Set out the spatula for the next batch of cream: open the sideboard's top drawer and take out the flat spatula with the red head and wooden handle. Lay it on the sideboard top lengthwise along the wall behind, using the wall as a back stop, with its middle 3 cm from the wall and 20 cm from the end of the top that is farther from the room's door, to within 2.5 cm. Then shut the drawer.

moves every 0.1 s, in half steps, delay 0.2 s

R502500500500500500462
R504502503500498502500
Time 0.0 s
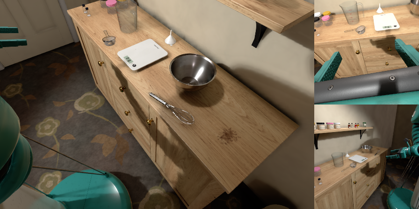C553 R376606411574535557564491423110e359600332

R509506508499498504500
R519518518498494510500
R532530528497490516500
R545546534494488521500
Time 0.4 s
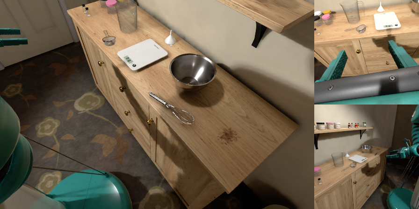C553 R377607412572537558565492424074e359601332

R555560536491486527500
R562568531489486531500
R567576522489486531500
R571578514489490529500
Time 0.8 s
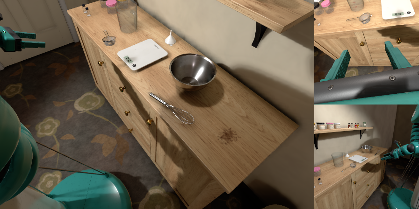C553 R387618420558552562573501431072e371608336

R572582506488494524500
R573580502486496520500
R571582498487498518500
R570580496489502514500
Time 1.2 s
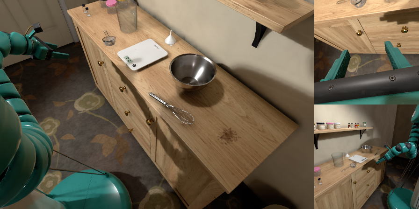C553 R402635422542568561576510436072e388618338

R572582492490504508500
R572580492493506505500
R572580492494510501500
R572582492494512497500
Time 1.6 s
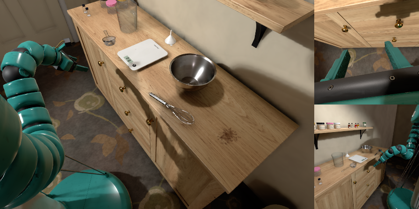C553 R418653421536576555574512434072e402627338

R572580494497512493500
R570578496500514490500
R570578496502516486500
R563572497504514487500
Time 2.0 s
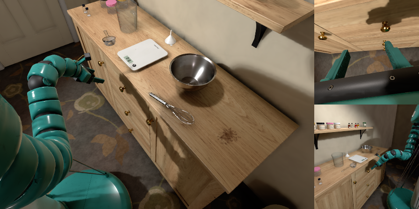C553 R434671420543576548568508427072e412636337

R553558497504512487500
R539542497504510489500
R522524500503506492500
R511514498
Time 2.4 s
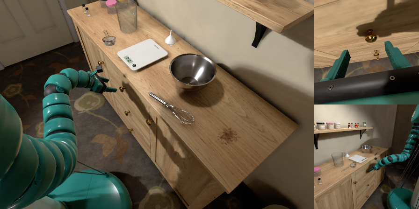C553 R447686420555570544561502420072e419643336

R504504499500500498500
hold
hold
hold
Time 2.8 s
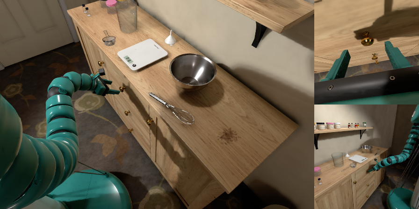C553 R449688420558568544559501420072e420645337

hold
R504506503
R511512508
R520522514
R527530519
R529534519
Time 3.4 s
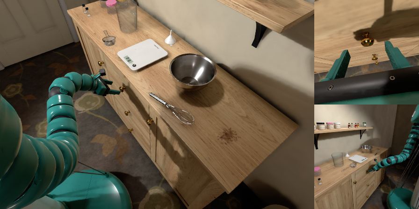C553 R450690421558569544559501419072e421645337

R527532519
R522524516
R512516510
R505506505
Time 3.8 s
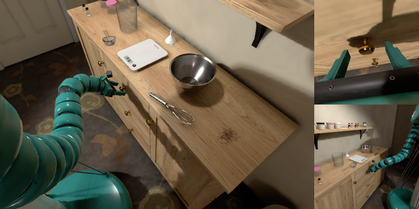C553 R456697425559568544559501419072e425646342

hold
hold
R498500498500500500460
R498500498500500500460
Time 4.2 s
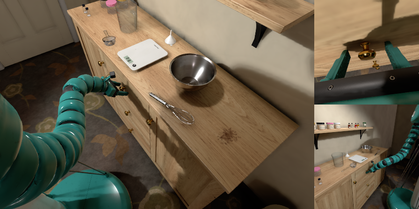C553 R458699426558568544559502419072e427646343

R498500500502500500460
R500498500502500500460
R500498500500500500460
R500498500500500500490
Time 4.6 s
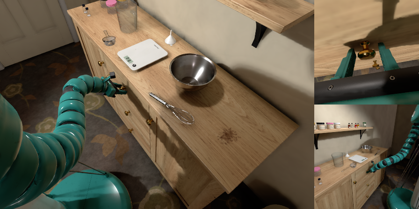C553 R458699426558568544559502419036e427646343

R500498500500500500490
R500498500500500500490
R498498498
R493498495
R482498487
R464498474
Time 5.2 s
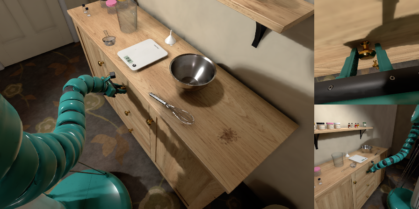C553 R458699426558569544559502419034e427646343

R444498458
R428498447498500500500
R422500444
R423500442
